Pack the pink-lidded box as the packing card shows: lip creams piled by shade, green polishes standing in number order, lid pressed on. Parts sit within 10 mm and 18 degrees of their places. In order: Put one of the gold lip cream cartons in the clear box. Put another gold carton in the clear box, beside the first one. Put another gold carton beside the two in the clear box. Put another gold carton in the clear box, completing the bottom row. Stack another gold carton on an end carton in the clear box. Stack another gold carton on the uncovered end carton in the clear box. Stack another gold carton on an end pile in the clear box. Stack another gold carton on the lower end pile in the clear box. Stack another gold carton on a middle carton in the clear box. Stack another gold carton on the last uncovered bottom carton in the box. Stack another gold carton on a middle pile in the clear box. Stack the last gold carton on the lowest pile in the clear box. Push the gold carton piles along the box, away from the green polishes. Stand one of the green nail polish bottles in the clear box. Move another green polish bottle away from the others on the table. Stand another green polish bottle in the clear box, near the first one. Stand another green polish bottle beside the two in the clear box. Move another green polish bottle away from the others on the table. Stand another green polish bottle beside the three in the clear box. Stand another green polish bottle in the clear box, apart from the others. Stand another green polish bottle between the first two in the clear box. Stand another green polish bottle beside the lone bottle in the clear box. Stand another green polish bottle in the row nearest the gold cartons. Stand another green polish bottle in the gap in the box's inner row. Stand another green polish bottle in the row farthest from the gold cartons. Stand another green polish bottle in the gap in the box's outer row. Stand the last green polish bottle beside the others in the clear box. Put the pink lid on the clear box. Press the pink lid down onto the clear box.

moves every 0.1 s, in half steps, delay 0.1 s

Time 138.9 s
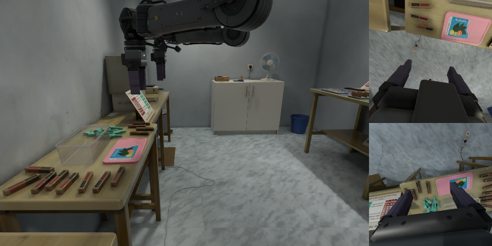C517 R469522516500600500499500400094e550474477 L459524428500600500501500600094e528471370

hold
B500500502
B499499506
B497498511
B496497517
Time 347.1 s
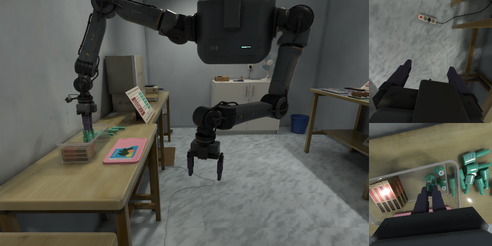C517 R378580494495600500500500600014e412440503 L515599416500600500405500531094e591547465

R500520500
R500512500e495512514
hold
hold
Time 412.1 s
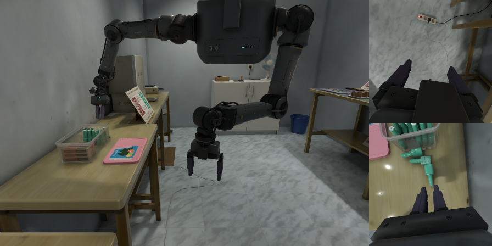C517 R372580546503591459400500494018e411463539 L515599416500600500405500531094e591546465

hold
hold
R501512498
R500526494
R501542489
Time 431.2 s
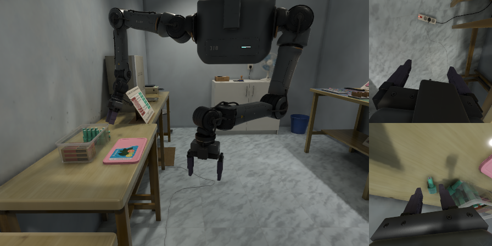C517 R388586538468591475563500422042e416446547 L515599416500600500405500531094e591547465

R493530496
R492532494500500500496
R490532492
R489532490500500500496
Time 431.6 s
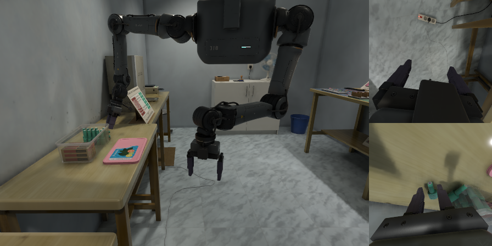C517 R386593537468591475563500422034e414453546 L515599416500600500405500531094e591547465

R492526492
R495516495500500500496
R496506499
R500502500500500500496
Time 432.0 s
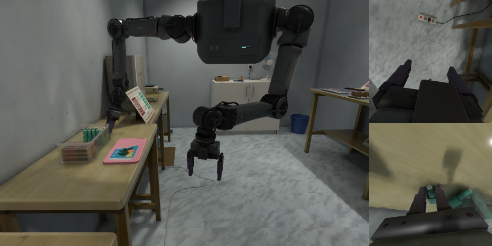C517 R384597536469591475563500422026e413459545 L515599416500600500405500531094e591547465

hold
hold
R500500500500500500497
hold
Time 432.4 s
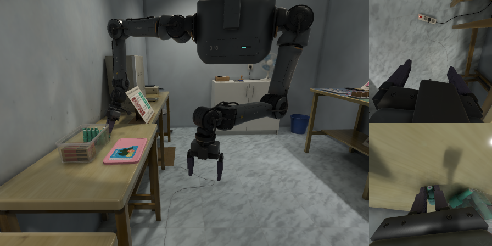C517 R384598536469591474563500422019e413459545 L515599416500600500405500531094e591547465

R500500500500500500497
R500500500
R500500500500500500497
hold
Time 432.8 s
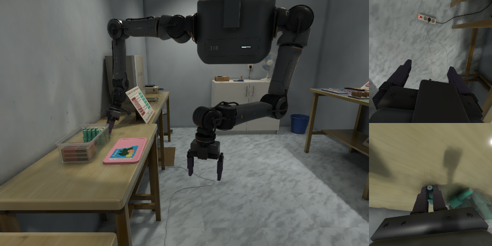C517 R384598536468591474563500422014e413459545 L515599416500600500405500531094e591547465

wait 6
R500496500
R500480500
R500460500
R498438500502500500500
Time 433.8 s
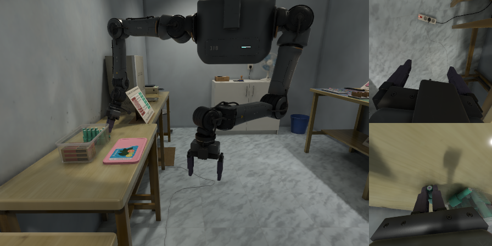C517 R384596536469591474563500422014e414457546 L515599416500600500405500531094e591547465

R498422500503500497500
R500412500503496497500
R501408496506486499500
R501418487517458502500
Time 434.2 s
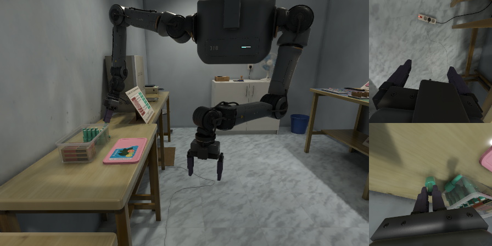C517 R384579536470592476563501423014e418441547 L514599416500600500405500531094e591547465

R501432481528430505500
R502446475533414506500
R503458472533406506500
R504470474530402505500
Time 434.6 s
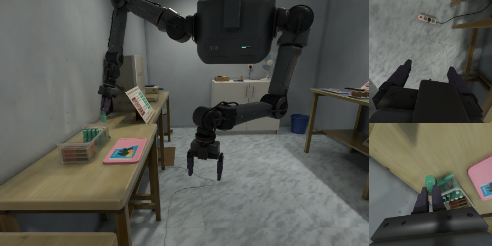C517 R385564532477595481591515461014e422424542 L514599416500600500405500531094e591547465

R504476474528402503500
R504482474525402502500e497482441
R502486475525400500500e495486437
R502490475522400498500e495492439
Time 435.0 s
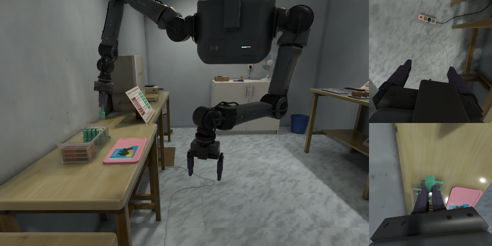C517 R386558526486598488591518537014e423418530 L515599416500600500405500531094e591547465

R503492472517402496500e497496441
R504496474515404494500e498500443
R502498477513410495500e496502445
R501500481509426494500e496504453
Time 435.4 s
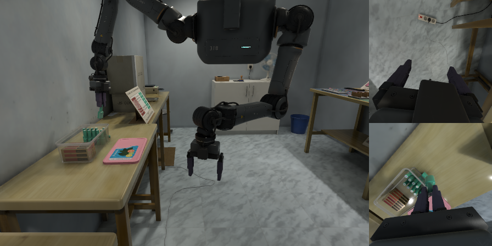C517 R386556521495600495540506592014e422417517 L515599416500600500405500531094e591547465

R503500487507446494500
R502500493503468497500
R499500496502486500500
hold
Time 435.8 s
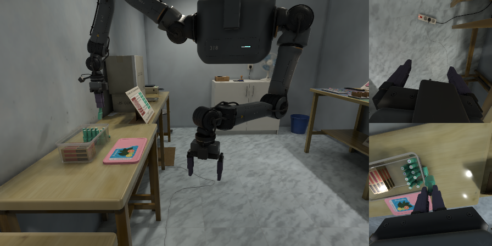C517 R387556517500600500498500600014e422418509 L515599416500600500405500531094e591546465

R498498500500500500500
hold
hold
hold
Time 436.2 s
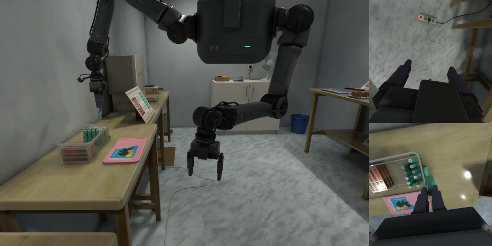C517 R387556517500600500496500600014e422418509 L515599416500600500405500531094e591546465

R503500487500500494500
R505500470501500487500
R506500449501502481500
R507502438500504477500
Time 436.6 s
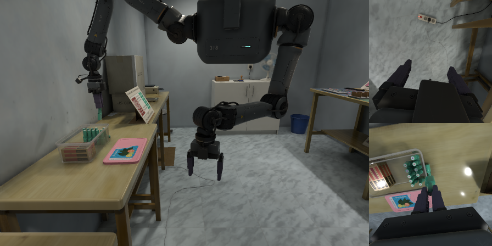C517 R387556513506600501496500600014e421419508 L515599416500600500405500531094e591546465

R506510449501504481500
R505520470501502487500
R504526484
R501532496500500498500
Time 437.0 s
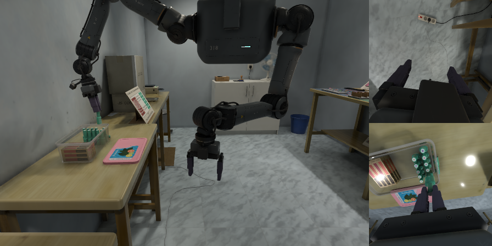C517 R389559503519598501498500600014e419423506 L515599416500600500405500531094e591546465

R500544500
R500554500e479546499
R500554500e481548497
R500550500e484542502
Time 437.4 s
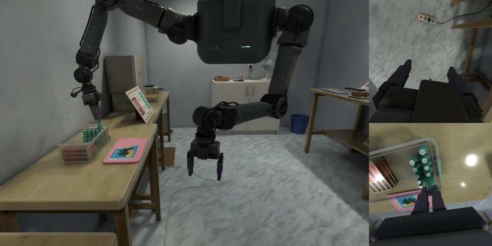C517 R389570503519598501498500600014e415431506 L515599416500600500405500531094e591546465

R500544500e487536505
R500540500e489534505
R500534500e490532502
R500528500
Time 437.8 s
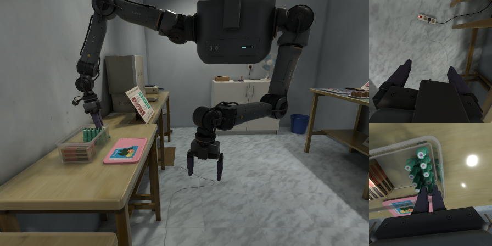C517 R389579503519598501498500600014e412440507 L515599416500600500405500531094e591546465

R498520500
R500512500
R500506500
hold
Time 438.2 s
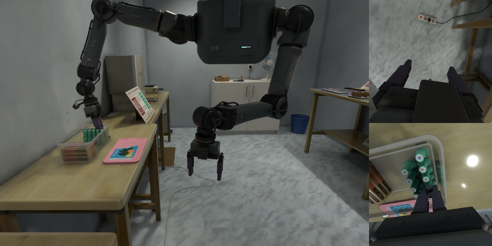C517 R389583503519598501498500600014e410445507 L514599416500600500405500531094e591547465

hold
hold
R502500500500500500506
hold
hold
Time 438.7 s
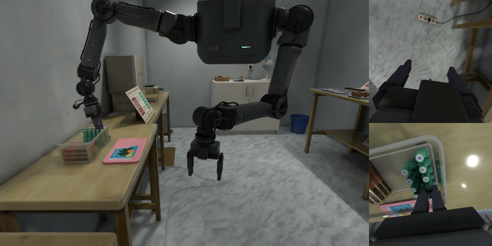C517 R389583503519598501498500600014e410445507 L514599416500600500405500531094e591547465

hold
hold
hold
R500492498
R500474498
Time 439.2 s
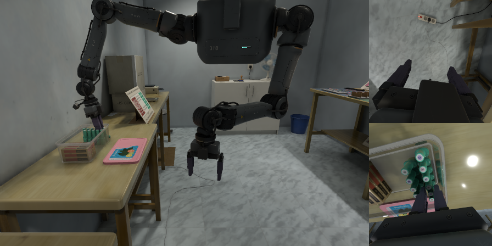C517 R389583503519598501498500600020e410445507 L515599416500600500405500531094e591547465

R499450494500502500500
R499428494500506500500
R499430502497530503500e521436519
R497454521495566503500e514456554
